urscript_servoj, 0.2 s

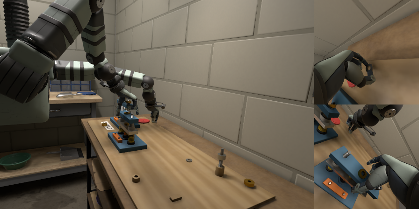R joints 148 -6 51 123 46 2 31, 432 -6 147, 0 -2 -100, 100 -1 0, 53, tips 13 -6 104, 13 84 105, 5 36 62, -8 34 56. L joints 94 1 62 38 71 13 -5, 667 177 32, 0 0 -100, -71 -71 0, 10, tips 14 -23 91, 15 -53 92, 5 -38 54, -8 -35 48. Torso joints 737. Base. Camera 146 -787 353, 47 86 -19, 88 -47 6
servoj([2.5765, -0.1068, 0.8936, 2.1421, 0.8061, 0.0324, 0.5366]) # right
rq_move(87) # right
set_thumb([0.013, -0.006, 0.104]) # right
set_index([0.013, 0.084, 0.105]) # right
set_middle([0.005, 0.036, 0.062]) # right
set_ring([-0.008, 0.034, 0.056]) # right
servoj([1.6385, 0.0137, 1.0769, 0.6575, 1.2469, 0.2226, -0.0950]) # left
rq_move(224) # left
set_thumb([0.014, -0.023, 0.091]) # left
set_index([0.015, -0.053, 0.092]) # left
set_middle([0.005, -0.038, 0.054]) # left
set_ring([-0.008, -0.035, 0.048]) # left
set_torso([0.737])
set_base([0.000, 0.000, 0.0000])

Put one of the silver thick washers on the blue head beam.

servoj([2.6138, -0.0170, 0.8802, 2.1372, 0.8112, -0.0157, 0.4498]) # right
rq_move(122) # right
set_thumb([0.013, 0.002, 0.099]) # right
set_index([0.013, 0.074, 0.098]) # right
set_middle([0.005, 0.036, 0.063]) # right
servoj([1.6406, 0.0146, 1.0779, 0.6604, 1.2491, 0.2230, -0.0937]) # left
rq_move(255) # left
set_thumb([0.015, -0.027, 0.089]) # left
set_index([0.016, -0.049, 0.090]) # left
set_ring([-0.008, -0.036, 0.048]) # left
set_base([0.000, 0.000, 0.0001])
